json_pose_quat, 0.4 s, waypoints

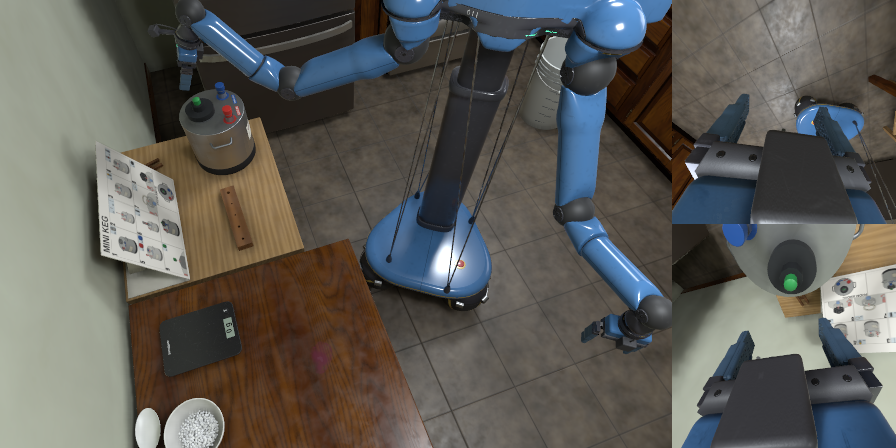R 151 -872 378, 4 -40 -91, 87 47 -17, 94. L 526 472 85, 0 0 -100, 0 -100 0, 94. Base. Camera 1053 -87 1250, -50 -17 -85, -29 96 -3
{"right": {"position": [0.151, -0.872, 0.378], "rotation": [0.120, 0.485, 0.850, -0.168], "gripper": 0.094}, "left": {"position": [0.526, 0.472, 0.085], "rotation": [0.000, -1.000, 0.000, 0.000], "gripper": 0.094}, "base": [0.000, 0.000, 0.000]}

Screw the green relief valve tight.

{"done": true}
